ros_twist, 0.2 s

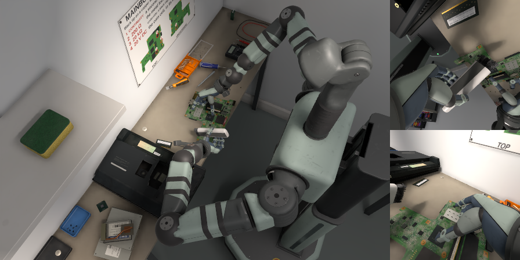R 472 -151 785, -8 58 -81, 99 11 -2, 54, tips 13 -6 105, 13 84 105, 5 37 63, -9 34 56. L 367 -36 847, 13 -98 -16, 47 -8 88, 36, tips 13 -14 105, 18 -62 105, 4 -63 106, -11 -63 102. Base. Camera 130 523 1971, 24 -42 -87, -90 -44 -4

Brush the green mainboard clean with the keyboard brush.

right_twist: {linear: {x: -0.004, y: -0.004, z: -0.067}, angular: {x: 0.00, y: 0.00, z: 0.00}}
right_gripper: {position: 0.054}
right_thumb: {thumb_x: 0.000, thumb_y: 0.000, thumb_z: 0.000}
right_index: {index_x: 0.000, index_y: 0.000, index_z: 0.000}
right_middle: {middle_x: 0.000, middle_y: 0.000, middle_z: 0.000}
right_ring: {ring_x: 0.000, ring_y: 0.000, ring_z: 0.000}
left_twist: {linear: {x: 0.002, y: -0.001, z: 0.001}, angular: {x: 0.00, y: 0.00, z: 0.00}}
left_gripper: {position: 0.021}
left_thumb: {thumb_x: -0.005, thumb_y: 0.050, thumb_z: 0.020}
left_index: {index_x: 0.001, index_y: -0.027, index_z: 0.010}
left_middle: {middle_x: -0.003, middle_y: -0.017, middle_z: 0.005}
left_ring: {ring_x: -0.001, ring_y: -0.011, ring_z: 0.004}
cmd_vel: {linear: {x: 0.000, y: 0.000}, angular: {z: 0.00}}
